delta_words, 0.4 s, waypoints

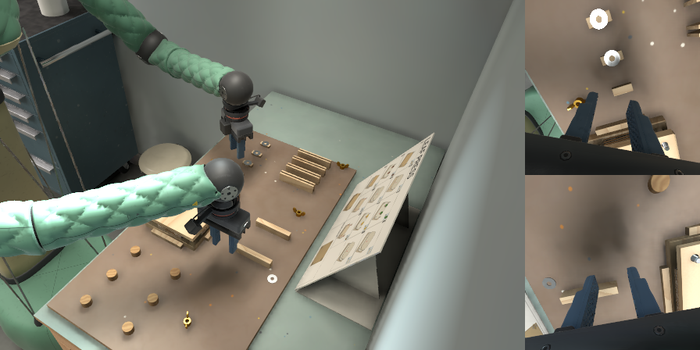R -63 795 602, -1 100 0, -87 -1 50, 36. L -49 791 938, 0 100 0, 47 0 -88, 36. Base. Camera 888, 2 69 73, 100 -3 0

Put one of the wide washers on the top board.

R right 110 down 29 near 41 tipaway 0 L right 41 down 14 away 50 cw 27 B500500500
